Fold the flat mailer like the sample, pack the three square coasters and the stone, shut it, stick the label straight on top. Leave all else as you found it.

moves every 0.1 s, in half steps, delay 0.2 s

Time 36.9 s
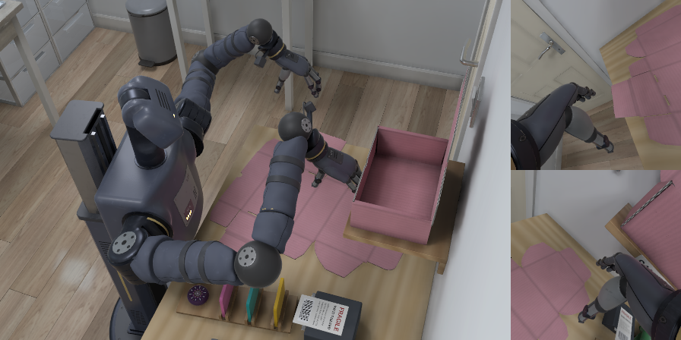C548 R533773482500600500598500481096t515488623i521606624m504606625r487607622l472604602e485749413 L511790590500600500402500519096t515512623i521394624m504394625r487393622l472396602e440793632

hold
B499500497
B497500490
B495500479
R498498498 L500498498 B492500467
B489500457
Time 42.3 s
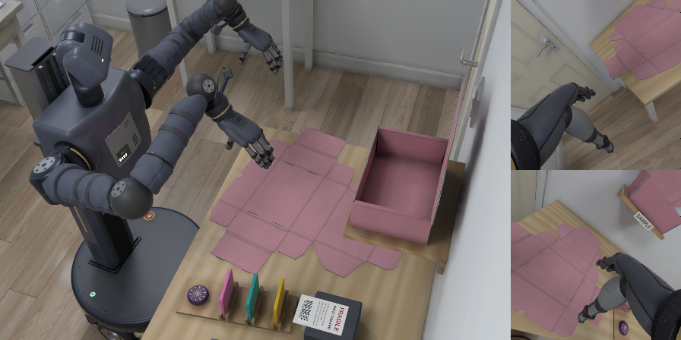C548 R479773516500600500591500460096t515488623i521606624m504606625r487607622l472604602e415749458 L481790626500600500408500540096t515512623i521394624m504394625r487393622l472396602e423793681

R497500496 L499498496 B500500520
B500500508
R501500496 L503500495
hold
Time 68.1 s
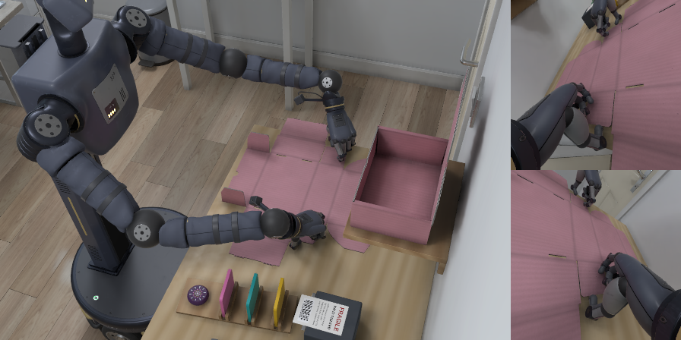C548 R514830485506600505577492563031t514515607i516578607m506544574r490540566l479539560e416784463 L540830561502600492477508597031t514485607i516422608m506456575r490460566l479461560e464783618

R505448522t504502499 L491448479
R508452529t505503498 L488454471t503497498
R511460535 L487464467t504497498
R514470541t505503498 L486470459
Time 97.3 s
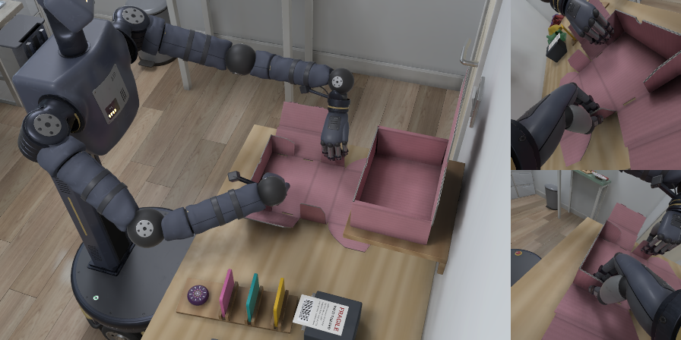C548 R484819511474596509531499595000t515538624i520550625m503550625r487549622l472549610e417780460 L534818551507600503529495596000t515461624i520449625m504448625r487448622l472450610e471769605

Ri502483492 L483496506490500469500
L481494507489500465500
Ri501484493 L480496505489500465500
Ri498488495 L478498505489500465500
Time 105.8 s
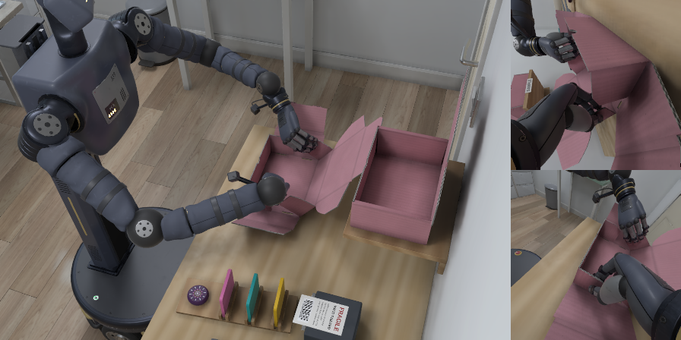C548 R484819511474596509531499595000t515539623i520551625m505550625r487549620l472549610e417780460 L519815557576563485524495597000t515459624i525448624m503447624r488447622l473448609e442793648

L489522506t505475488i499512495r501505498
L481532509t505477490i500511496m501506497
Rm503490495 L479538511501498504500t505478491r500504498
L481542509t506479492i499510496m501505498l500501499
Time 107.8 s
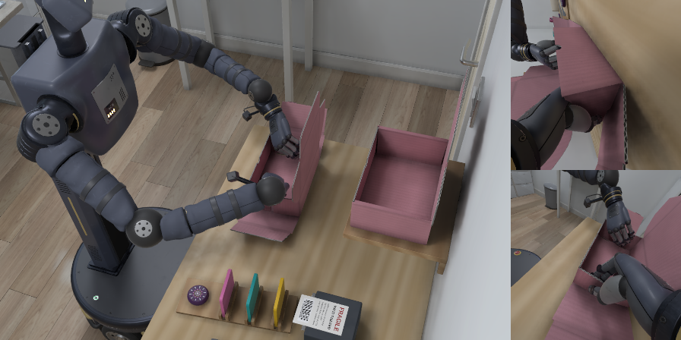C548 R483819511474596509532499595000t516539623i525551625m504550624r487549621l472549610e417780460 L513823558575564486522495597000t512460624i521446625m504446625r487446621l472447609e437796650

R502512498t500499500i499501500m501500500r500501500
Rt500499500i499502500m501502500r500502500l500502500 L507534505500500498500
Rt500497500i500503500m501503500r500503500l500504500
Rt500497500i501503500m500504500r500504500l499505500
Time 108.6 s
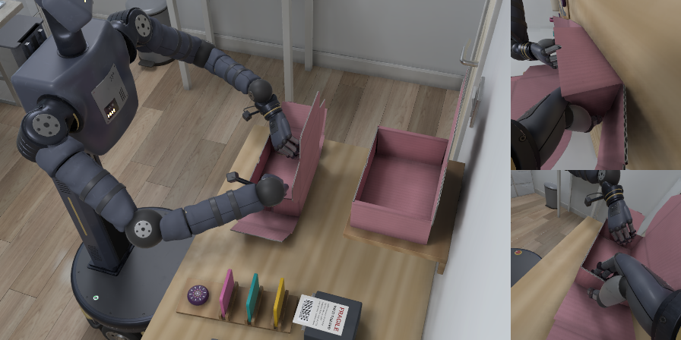C548 R483820510474596509532500595014t516531624i526559625m504559625r487558621l471559610e417780460 L513823558575565486522495597000t512459624i521446625m504446625r487446621l472447609e437796650

R503418495500500498500t500492500i496508500m500512500r500510500l501511499
R501434478499500490500r500504500
R498456456499502480500i498500500
R495478434498502472500i499500500
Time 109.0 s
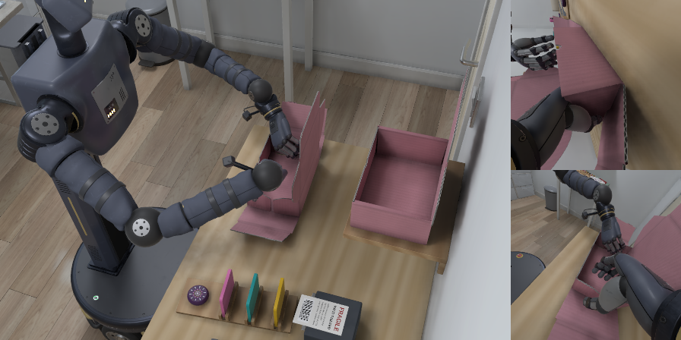C548 R483803509476597509532499595053t515513625i523581626m504580625r487580622l472582610e418775458 L513823558575565486522495597000t512459624i521446625m504446625r487446621l472447609e437796650

R493490422497502466500
R493494418499500462500
R491496418499500462500
R491496418497502462500
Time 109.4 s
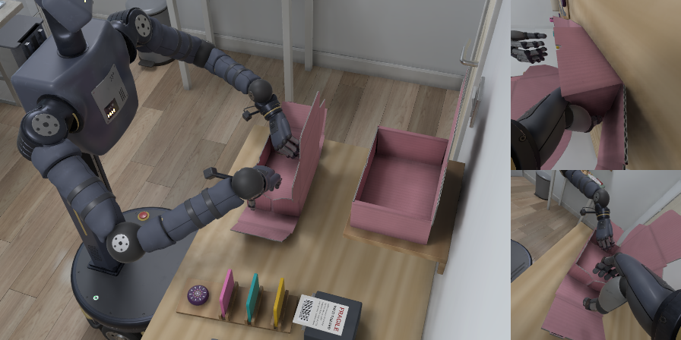C548 R482798495499600507532493594054t515512625i521581626m504581625r487581622l473584609e409775447 L513823558575565486522495597000t512459624i521446625m504446625r487446621l472447609e437796650

R491496418497502464500e423504456
R491506420500502468500
R491520420500500472500
R488546427504500481500
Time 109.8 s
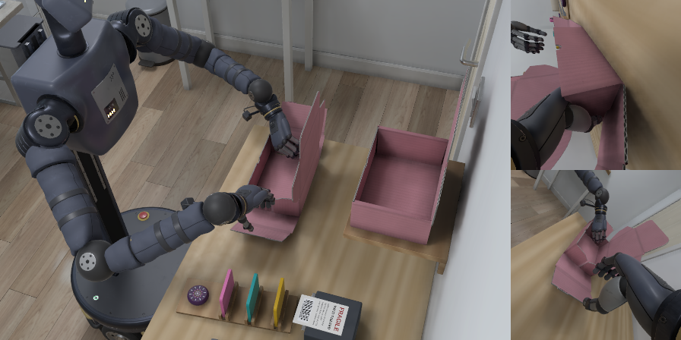C548 R480796477527596506530486594054t515512625i521581626m504581625r487581622l473584609e393777437 L513823558575565486522495597000t512459624i521446625m504446625r487446621l472447609e437796650

R487570431505500491500
R492562453504500497500
R499530480
R504508497
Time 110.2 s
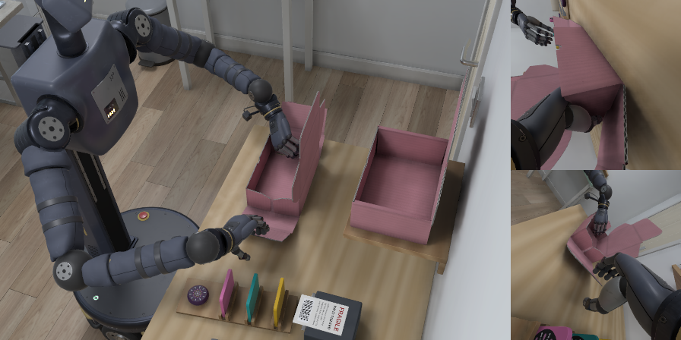C548 R477806462539592509528479594054t515512625i521581626m504581625r487581622l473584609e379781433 L513823558575565486522495597000t512459624i521446625m504446625r487446621l472447609e437796650

hold
hold
hold
R506504501
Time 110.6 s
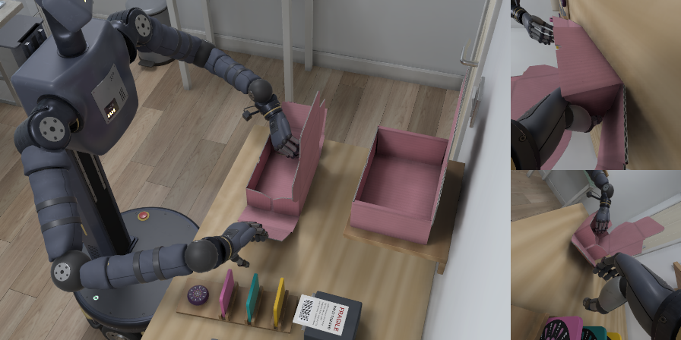C548 R476808461539592509528479594054t515512625i521581626m504581625r487581622l473584609e378782433 L513823558575565486522495597000t512459624i521446625m504446625r487446621l472447609e437796650

R510506503
hold
R508504501
hold
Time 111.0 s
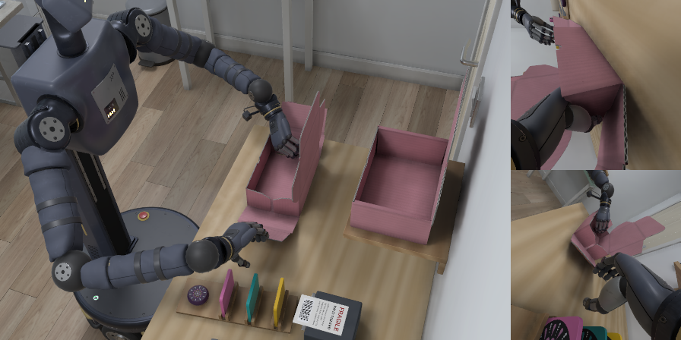C548 R477808461539592509528479594054t515512625i521581626m504581625r487581622l473584609e378782433 L513823558575565486522495597000t512459624i521446625m504446625r487446621l472447609e437796650

hold
R506506501
R506530503504500499500
R507554505510500499500
R510548511520500495500
R512526516529500490500
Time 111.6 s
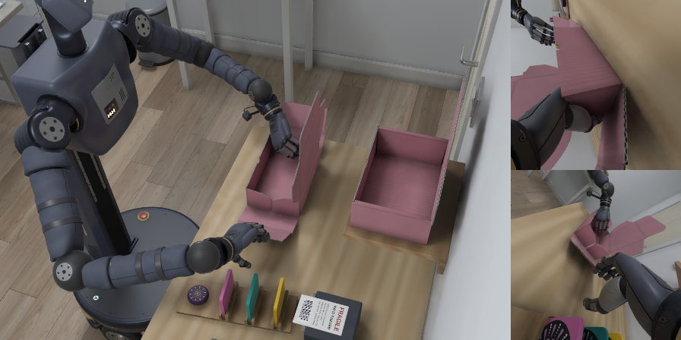C548 R477810461539592510528478593054t515512625i521581626m504581625r487581622l473584609e378783434 L513823558575565486522495597000t512459624i521446625m504446625r487446621l472447609e437796650

R514500526535500489500
R517480538535500489500
R521460550531500492500m500503501
R524448557525500493500e512512513
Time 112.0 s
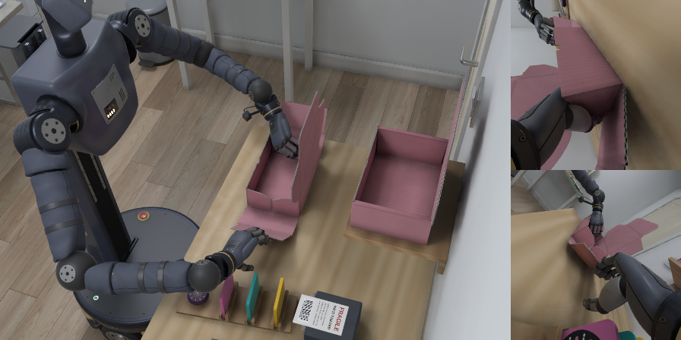C548 R478815465544585527526459587053t515512625i521581626m504579625r487581622l473584609e377789439 L512823558575565486522495597000t512459624i521446625m504446625r487446621l473447609e437796650

R527446567520500495500e515506510
R530452571514500496500 L507532505
R531462577m500501500
R531472579502500500500
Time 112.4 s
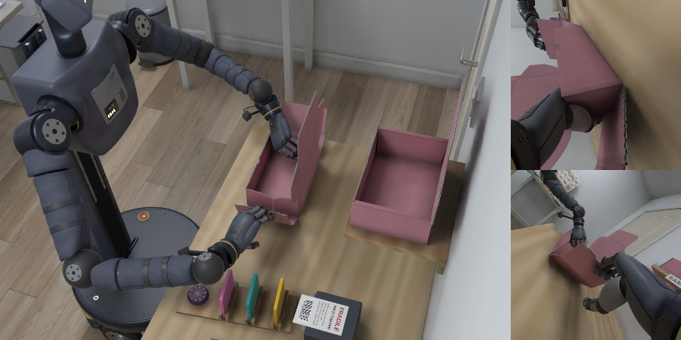C548 R482805477549576543524441577055t515512625i521581626m504582626r487581622l473584609e380793442 L512823558574565487522495597000t512459624i521446625m504446625r487446621l473447609e437796650

R531486583
R531502583m500499500
R530520575504500499500
R527536563506500499500i500501500
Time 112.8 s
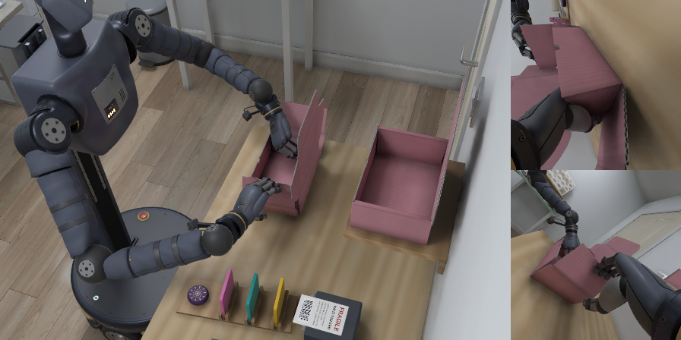C548 R488798494550574545523439575055t515512625i521581626m504583626r487581622l473584609e386794446 L512824558574565487522495597000t512459624i521446625m504446625r487446621l473447609e437796650

R521548550508500497500
R516548540510500497500
R511534523
R507516509
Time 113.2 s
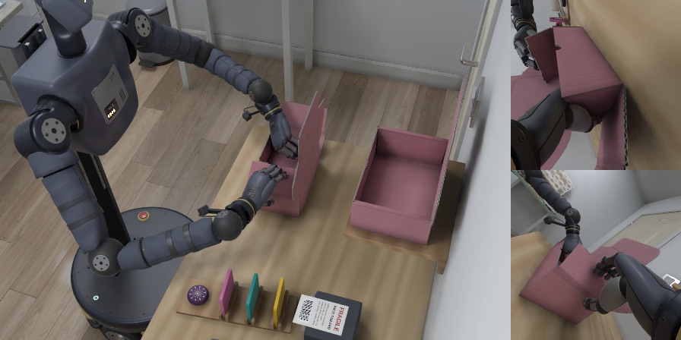C548 R492803507551572548522435573055t515512625i521582626m504582626r487581622l473584609e390799454 L513823558575565487522495597000t512459624i521446625m504446625r487446621l473447609e437796650

hold
Rt499500500
R506504501496500501500i500496500m500495500r500496500l500496500e501494492
R509508505484502502500i500495500r500495500l500495500e506484481
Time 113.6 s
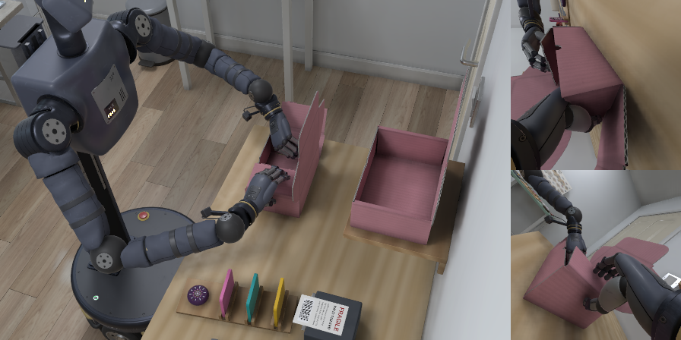C548 R493807510551570550521433571055t515512625i521582625m504582626r487581622l473584609e390802457 L513823558575565487522495597000t512459624i521446625m504446625r487446621l473447609e437796650

R509510509471504506500m500494500r500495500l500495500
R509514509463504507500i500495500m500494500r500495500l500495500
R509516507461504507500i500501500m500494500r500495500l500495500
R509516505462504505500i500501500m500494500r500495500l500495500
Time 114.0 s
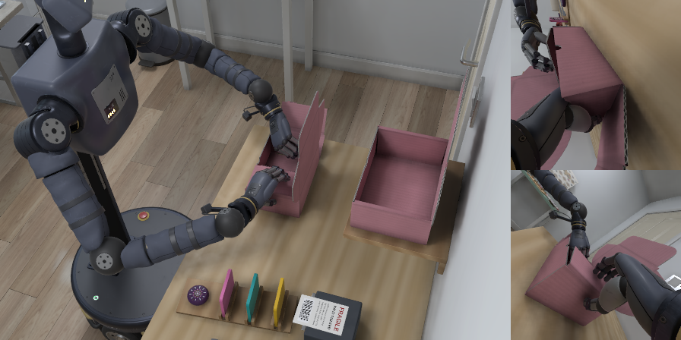C548 R493808511551575542523441578052t515512625i521580626m504577626r487577622l473579609e391798454 L513823558575565487522495597000t512459624i521446625m504446625r487446621l473447609e437796650

R508514503462504505500t501502500i500499500m500499500r500496500l500496500
R508516501461502507500t501508499i500494499m500498499
R508516501461502507500
R506514501462502505500
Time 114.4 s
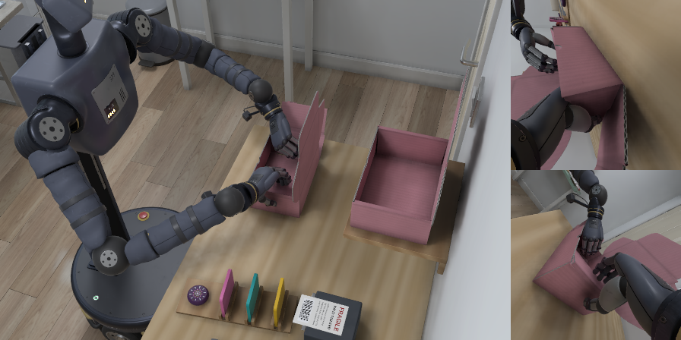C548 R494811511549585518527466590049t515512625i521580626m504572626r487571622l473573609e396792450 L513823558575565487522495597000t512459624i521446625m504446625r487446621l473447609e437796650

R506512499462502505500t500505500i500495500m500496500r500497500l500497500
R506512499464500505500t500504500l500496500
R506510499466500505500t500504500i500495500m500496500r500496500l500496500
R504508497474500502500t500504500i500495500m500496500r500496500l500496500
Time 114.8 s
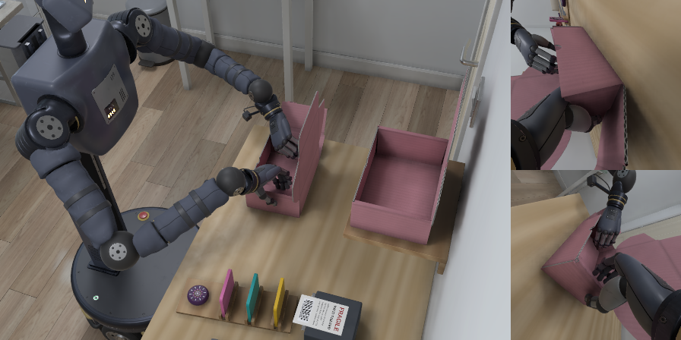C548 R494813510546589492529493595038t516520624i521575625m504570625r487569622l473572609e402787450 L513823558575565487522495597000t512459624i521446625m504446625r487446621l473447609e437796650

R503506495482500500500t500504500i500495500r500496500l500497500
R503506494496500501500i500495500m500496500r500497500l500497500
R503504492508500499500t500503499i500494499m500496499r500497500l500497500
R503504490516500496500t500503499i500494499m500495499r500497500l500497500
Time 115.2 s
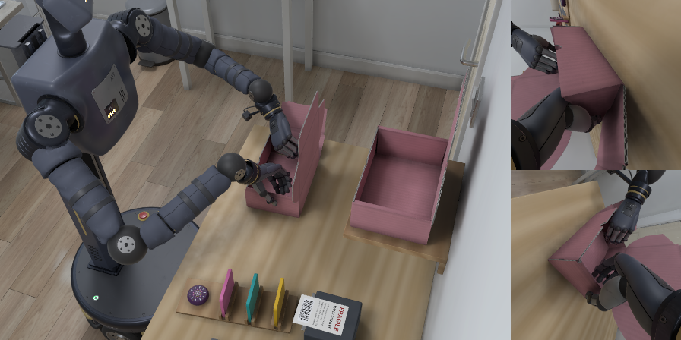C548 R494814509545586475529512595029t516525624i521571625m504566625r487564622l473566609e407784452 L513823558575565487522495597000t512459624i521446625m504446625r487446621l473447609e437796650

R503502490517500494500
R503502490518500496500
R503502492518500496500
R503504494520500495500
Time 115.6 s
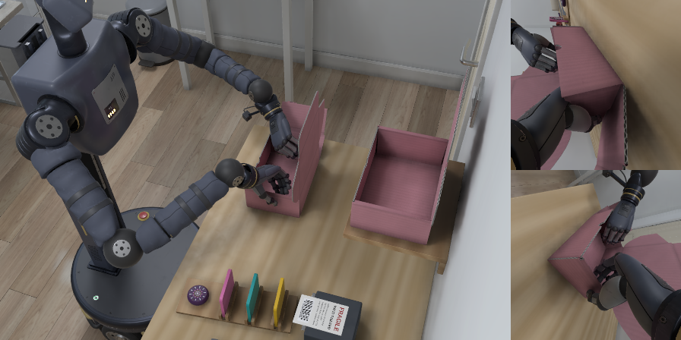C548 R494814509548586483529503596024t516528623i521570625m504565626r487561622l473563609e403786450 L513823558575565487522495597000t512459624i521446625m504446625r487446621l473447609e437796650

R503504494520500495500
R503502494520500495500
R503502494517500494500t500502500i500495499m500495499r500498500l500498500
R503504494517500494500i500495499
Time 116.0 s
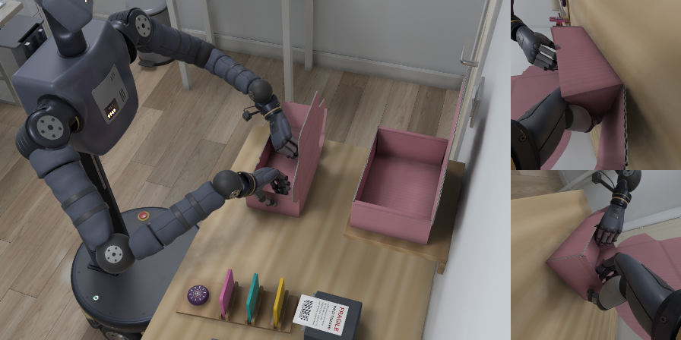C548 R494814508551586494529489595023t516529623i521569625m504564626r487560622l473563609e398788448 L513823558575565487522495597000t512459624i521446625m504446625r487446621l473447609e437796650

R503504494520502495500t500503500i500494499
R505504493518502496500t500504499i500494499m501494498r500499500l500499500
R505504493514500496500t500505499i500493499r500498499l500499500
R505504493510500497500t500507499i499493499m500493498r500497499l500498500
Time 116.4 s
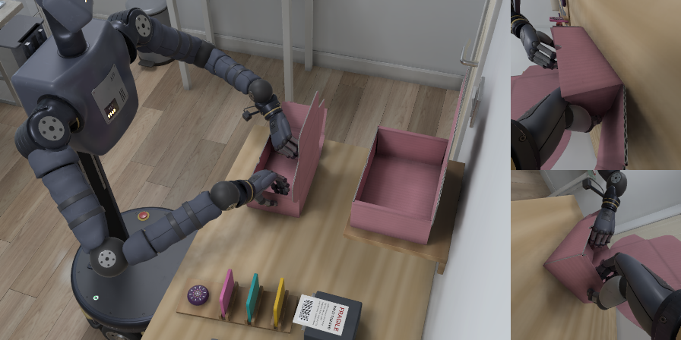C548 R493814508554584505528476593020t516530623i521567625m504564626r487559622l473561609e394791447 L513823558575565487522495597000t512459624i521446625m504446625r487446621l473447609e437796650

Rt500507499i499493499m500493498
Rt501509498i499492498m500492498l500498500
R505502495t501511497i500491498m500491497r501496499l500498500
Rt501512497i500491498m500491497l500498500
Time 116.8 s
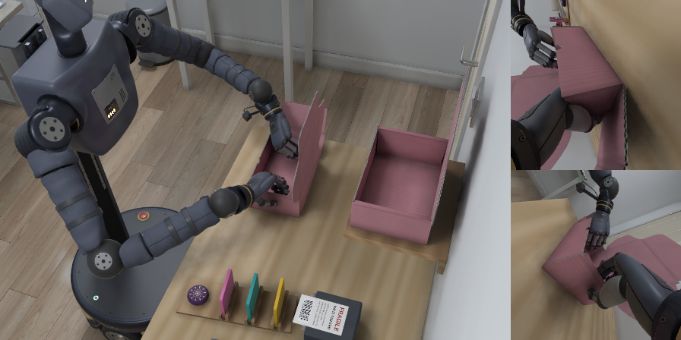C548 R493814508556582511527469591016t515532623i521564625m504562626r487559622l473559609e392792448 L513823558575565487522495597000t512459624i521446625m504446625r487446621l473447609e437796650

Rt502513496i500490497m500490496l500498500
R505504495496502503500t502514495r500496498
R505504495492502503500t502516495i499489497m501489496r500495498l500498500
R506504497492502503500t502516494l500499500
